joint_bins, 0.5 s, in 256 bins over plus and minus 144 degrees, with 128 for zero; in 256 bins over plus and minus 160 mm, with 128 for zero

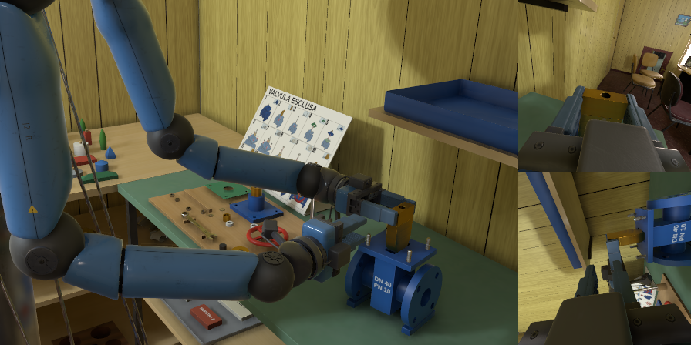R joints -9 -6 89 99 -38 -11, 539 -2 1026, 68 73 0, 0 0 -100, 25. L joints 8 10 67 101 -52 -107, 643 119 1006, 73 -68 0, -68 -73 0, 58. Torso joints 800. Base. Camera 373 -938 1497, 0 93 -37, 100 1 2

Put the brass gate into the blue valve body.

128 128 128 128 128 128 67 128 129 125 130 128 125 130 128 128 128 128
